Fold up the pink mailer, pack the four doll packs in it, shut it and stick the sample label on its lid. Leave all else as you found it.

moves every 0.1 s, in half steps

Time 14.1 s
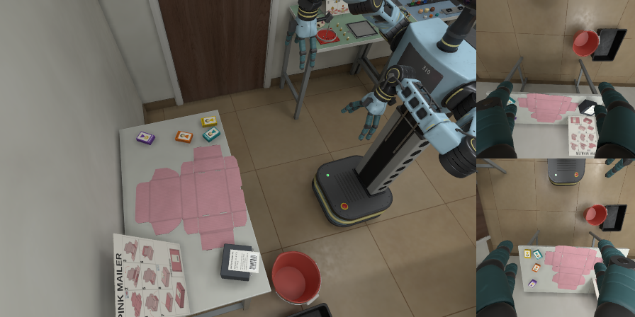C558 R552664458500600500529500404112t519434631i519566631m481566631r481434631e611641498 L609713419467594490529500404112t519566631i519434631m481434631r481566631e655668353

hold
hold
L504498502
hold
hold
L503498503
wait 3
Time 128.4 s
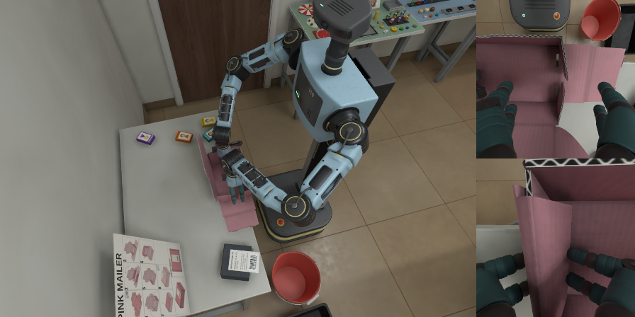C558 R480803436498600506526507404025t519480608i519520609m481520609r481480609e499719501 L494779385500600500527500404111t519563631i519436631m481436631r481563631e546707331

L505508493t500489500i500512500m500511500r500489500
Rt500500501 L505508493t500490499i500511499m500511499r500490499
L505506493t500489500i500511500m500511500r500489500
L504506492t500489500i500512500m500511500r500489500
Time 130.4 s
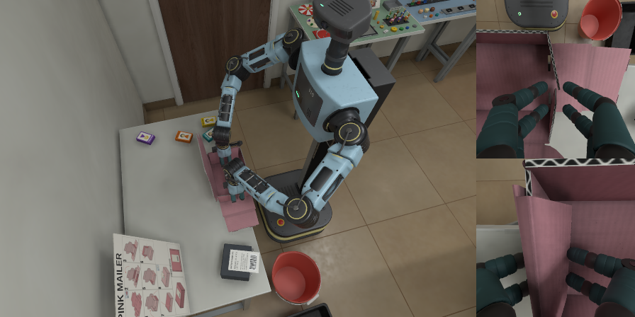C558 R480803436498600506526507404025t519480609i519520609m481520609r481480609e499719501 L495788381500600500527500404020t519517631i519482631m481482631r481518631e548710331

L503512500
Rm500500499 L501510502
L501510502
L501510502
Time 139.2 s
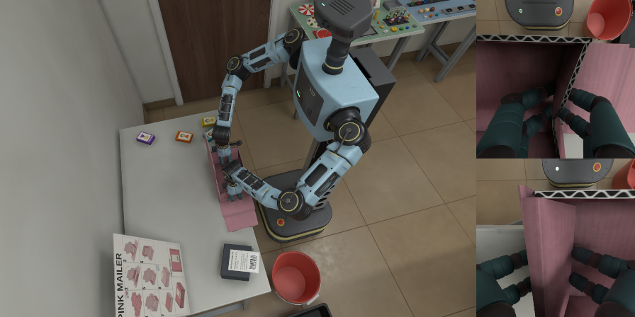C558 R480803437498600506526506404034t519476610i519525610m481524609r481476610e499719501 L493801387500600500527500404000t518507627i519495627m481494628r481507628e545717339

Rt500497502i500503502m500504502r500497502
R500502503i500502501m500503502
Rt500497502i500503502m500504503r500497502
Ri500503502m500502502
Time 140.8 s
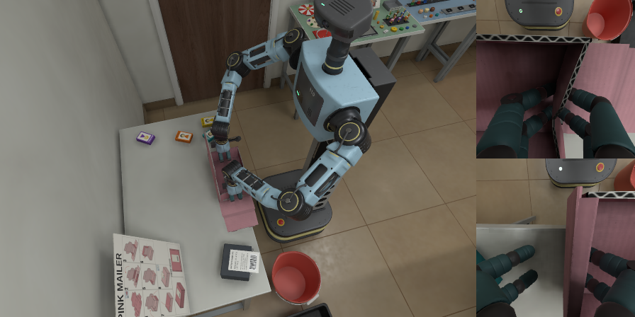C558 R479802442498600506526506404049t519468616i519533616m481533616r481468615e500718506 L493801387500600500527500404000t518507627i519495627m481494628r481507628e545717339

R496492517i500498499
R496494514m500499499 L505518493498500501500
Ri500497498m500498499
hold
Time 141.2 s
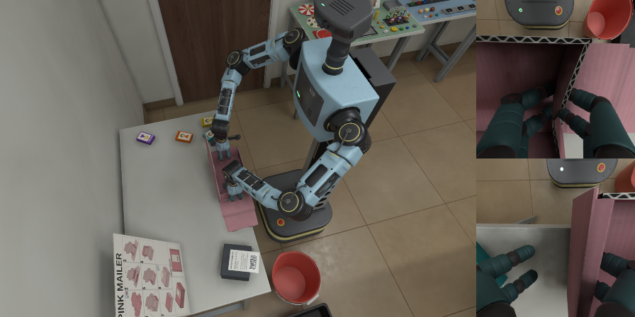C558 R478801444498600506526506404050t519468616i519534617m481534617r481468615e500717508 L494801387500600500527500404000t517507627i519495627m481494628r481507628e545717338

Ri500496497m500497498
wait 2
Ri500495496m500496497 L503516495500498494500
L502516493502498490500
L502514493502500487500
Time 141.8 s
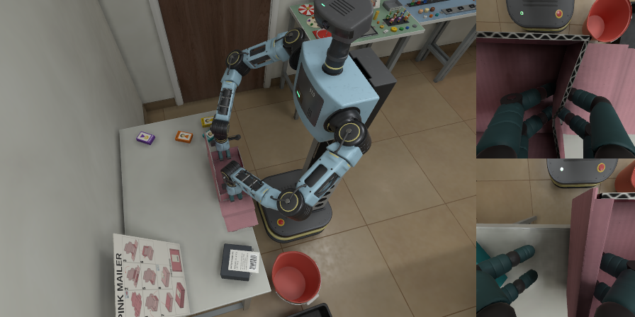C558 R478801443498600506526507404049t519468616i519533616m481533616r481468615e500717508 L493801387502600501527501404000t517507627i519495627m481494628r481507628e544717339

L502514493501500489500
R500502506 L503514495501500492500
R504504505i500495496m500496497
R507506505 L503516495
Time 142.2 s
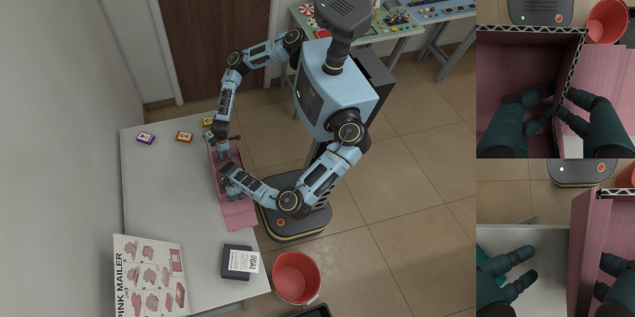C558 R479801443498600506526507404048t519468616i519532615m481532615r481468615e500717508 L493801387506600502527501404000t517507627i519495627m481494628r481507627e544717340

R508506504500502500500
Ri500496497
hold
Ri500497498m500498499
Rm500499499
Ri500498498
Rm500499500
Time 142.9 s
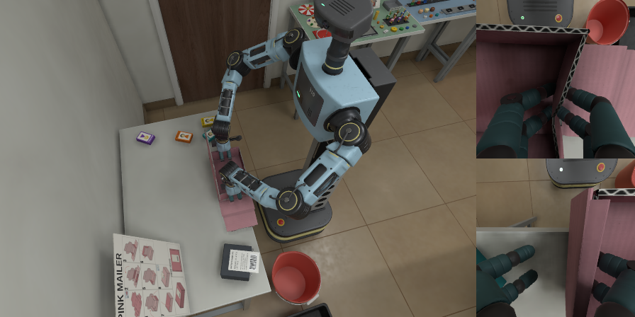C558 R480802443498600507525507403047t519468616i519531615m481531615r481468615e500718508 L493801387506600502527501404000t517507627i519495627m481494628r481506627e544717340

R501498502490500498500i500498499
R503498497479502494500m500499500
R503502495474502494500m500499500
R502506490476502494500r500501500e506498526
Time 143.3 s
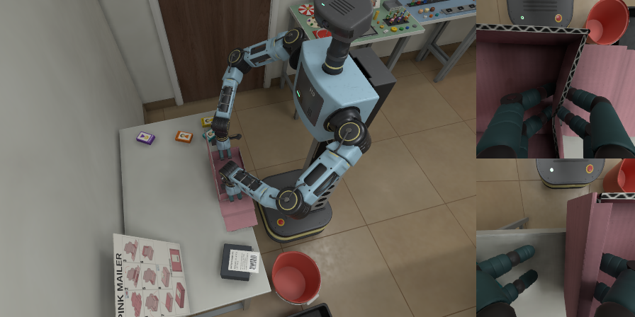C558 R480802443501600495524495403047t519468616i519531615m481531615r481468615e501718512 L493801387506600502527500404000t517507627i519495627m481494627r481507627e544717340

R502508490479500494500t500503499i500495499m500495499r500504499
R501506489481500496500t500506498i500491497m500491497r500509497
R502504490481500496500t500512495i500484493m500483492r500518492
R502502490481500496500t500512494i500483491m500482491r500518491
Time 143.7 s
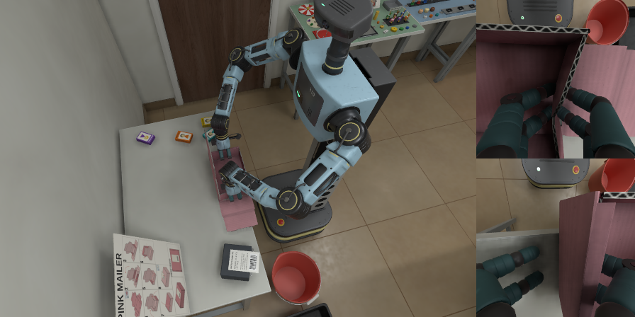C558 R480803441503599485523484404034t519474614i519524613m481524613r481477613e502718515 L493801387506600502527500404000t517507627i519495627m481494628r481507627e544717340

R502502490481500496500t500513493i500480488m500480488r500519489
R500502494481500496500t500508496i500485491m500485491r500511494
R499500498479500494500t500501499i500493495m500493495r500502499
R498498501476500494500t500496501i500502498m500502498r500492503
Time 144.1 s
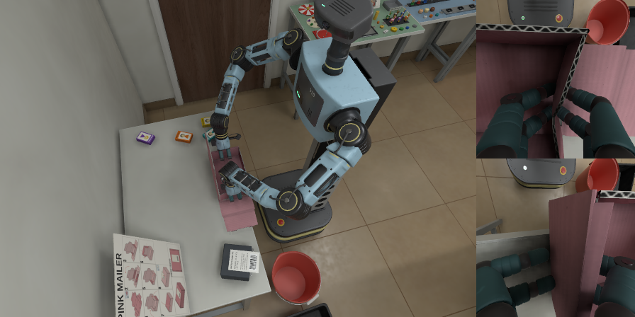C558 R481803438507596471523471407013t519485608i519514608m481514609r481492605e504719517 L493801387506600502527501404000t517507627i519495627m481494627r481506627e544717340

R500498500475500495500t500492501i500508500m500509500r500486504
R500498497474500494500t500496501i500506501m500506500r500490504
R502496493474500494500i500504501
R501496492474500494500
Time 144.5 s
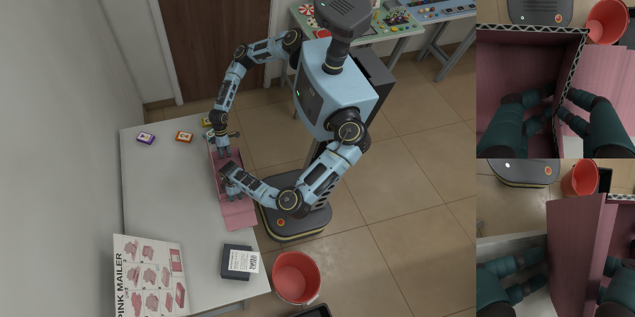C558 R481803437510590458522457412025t519479609i519520609m481520609r481481609e507720521 L493801387506600502527500404000t517507627i519495627m481494627r481507627e544717340

Ri500500501
Ri500499500
hold
Rt500504500i500496499m500496500r500503500
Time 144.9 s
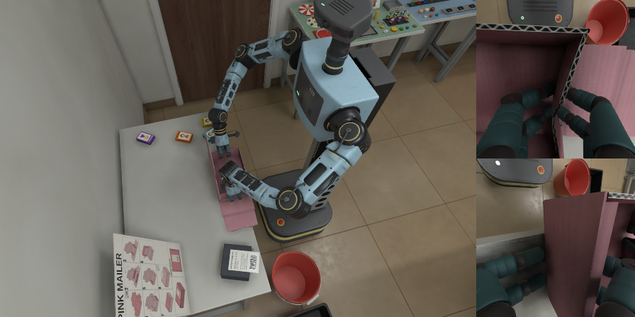C558 R481802437511587452521450416024t519480609i519520609m481520609r481481609e508720523 L493801387506600502527500404000t517507627i519495627m481494627r481507627e544717340

Rt500504498i500494496m500494497r500506497
Rt500503500i500497500m500496500r500503500
Rt500504497i500493496m500493496r500507496
Rt500507496i500489493m500489493r500510493
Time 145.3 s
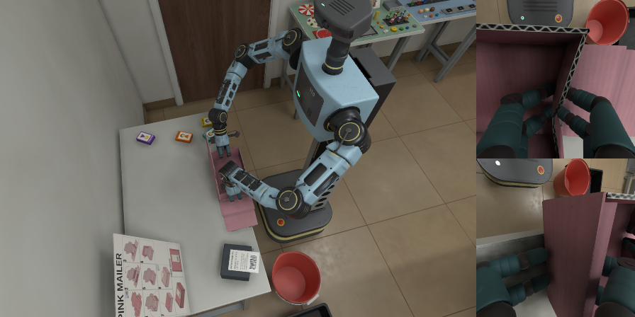C558 R481802437511587452521450416014t519485607i519515608m481515607r481487607e508720523 L493801387506600502527500404000t517507627i519495627m481494627r481506627e544717340

R502504499t500509493i500485489m500486489r500514489
R500508500t500506496i500488491m500489492r500509493
R501512502t500497504i500502503m500502503r500497505
R501514502r500496505
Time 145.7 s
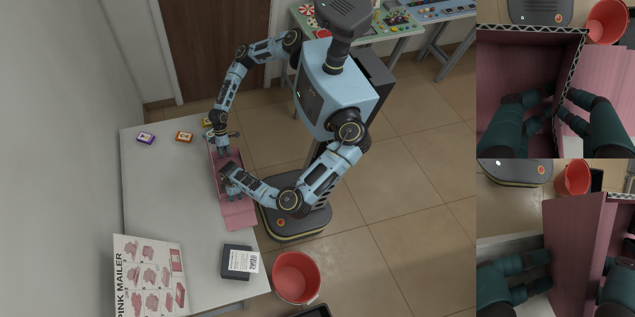C558 R481803436511587452521451415010t519488607i519514608m481514608r481488606e508721522 L493801387506600502527500404000t517507627i519495627m481494627r481506627e544717340

R501518502t500496505i500502503m500502503r500495506
R500514500t500498502i500501502m500501502r500496504
R500514500t500500499r500499501
R500516500t500501499
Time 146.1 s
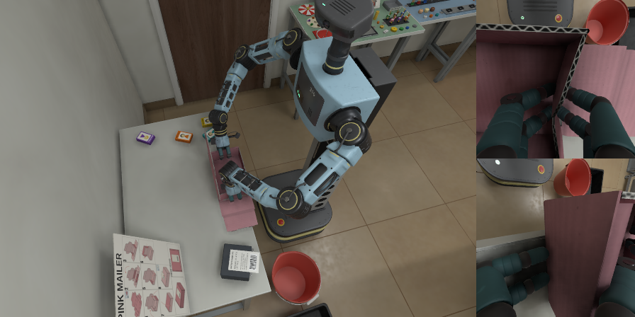C558 R481804436511587452521451416015t519485609i519516611m481516610r481485610e508721522 L493801387506600502527500404000t517507627i519495627m481494627r481506627e543717340

R500520500i500499500m500499500r500501499
R500522500i500499499r500501499
R501522502i500498499m500498499
Ri500497498
hold
Rm500498499
Ri500497499m500497499
Ri500497499
Rm500497499
